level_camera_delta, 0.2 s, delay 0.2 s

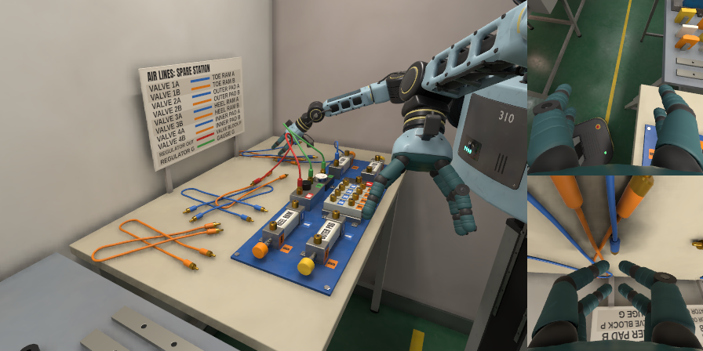R 52 437 1263, -65 73 21, -30 0 -95, 11, tips 19 -15 129, 19 12 129, -19 12 129, -19 -12 129. L 220 252 414, -23 77 -60, -94 0 35, 112, tips 19 66 131, 19 -66 131, -19 -66 131, -19 66 131. Base. Camera 495, -1 40 92, 100 2 0

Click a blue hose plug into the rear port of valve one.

R495526497500501500510t500496502i500506502m500505502r500494502 L500500500500500500500 B500500500
